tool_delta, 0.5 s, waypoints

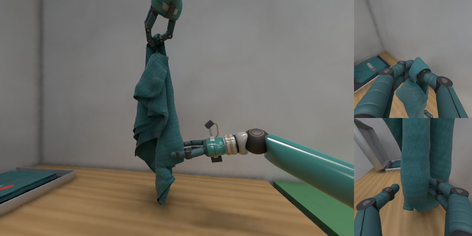R 3 110 416, -95 19 25, 25 0 97, 57, tips 0 -37 145, 12 36 147, -12 37 147. L -80 -273 443, -47 42 77, 85 0 52, 0, tips 0 9 145, 12 -5 148, -12 -7 148. Base. Head -12 0. Camera 318, 0 0 100, 100 0 0

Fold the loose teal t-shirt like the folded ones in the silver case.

R500500500500500500483t500509500i500491500m500491500 L500500500t500469481i500528484m500526485 B500500500 E500500
